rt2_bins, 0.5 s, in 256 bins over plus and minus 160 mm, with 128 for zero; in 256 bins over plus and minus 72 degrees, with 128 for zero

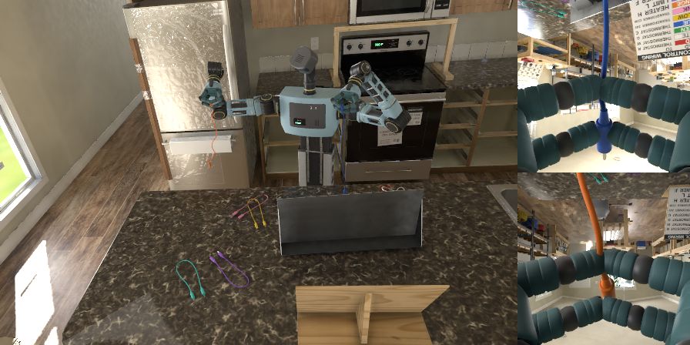R 479 -365 485, 79 22 -58, -26 96 0, 0, tips 19 -4 108, 19 5 108, -19 4 105, -19 -6 105. L 460 231 488, 79 -21 -57, 26 97 0, 0, tips 19 4 107, 19 -7 110, -19 -10 107, -19 10 107. Base. Camera 1910 434 1146, -78 -32 -54, -33 94 -8

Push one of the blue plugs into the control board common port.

0 128 128 128 128 128 128 254 128 128 128 128 128 128 128 128 128 128 128 128 128 128 128 128 128 128 255 128 128 128 128 128 128 128 128 128 128 128 128 128 128 128
